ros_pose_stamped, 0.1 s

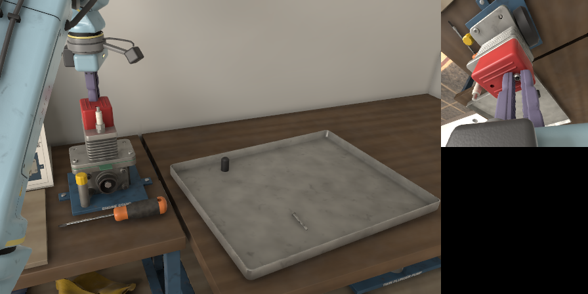R 591 -192 207, 0 0 -100, 95 -30 0, 7. Base. Camera -201 -146 507, 81 -33 -48, -36 -93 3
pose: {position: {x: 0.5909, y: -0.1916, z: 0.2066}, orientation: {x: 0.808, y: 0.590, z: -0.002, w: 0.000}}
gripper: {position: 0.0074}
base: {forward: 0.0000, left: 0.0000, turn_left: 0.000}

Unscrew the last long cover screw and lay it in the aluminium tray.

pose: {position: {x: 0.5912, y: -0.1926, z: 0.2046}, orientation: {x: 0.651, y: 0.759, z: -0.001, w: -0.001}}
gripper: {position: 0.0000}
base: {forward: 0.0000, left: 0.0001, turn_left: 0.000}
